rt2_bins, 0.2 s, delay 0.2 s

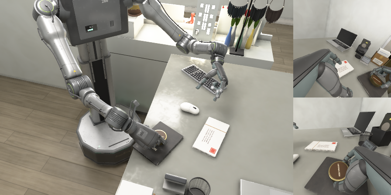R 805 2 46, -20 52 -83, 94 34 -1, 43, tips 18 15 148, 18 97 149, 7 54 75, -12 51 66, -26 50 61. L 753 314 163, 14 -78 -62, -99 -17 0, 63, tips 18 -1 148, 18 -111 149, 8 -52 88, -12 -48 78, -25 -47 71. Camera 1367 -369 944, -64 35 -69, 48 88 1

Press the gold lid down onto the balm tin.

0 128 128 127 128 128 128 192 128 128 128 128 128 128 128 128 128 128 128 128 128 128 128 128 128 128 128 128 128 114 128 128 128 128 128 128 128 128 128 128 128 128 128 128 128
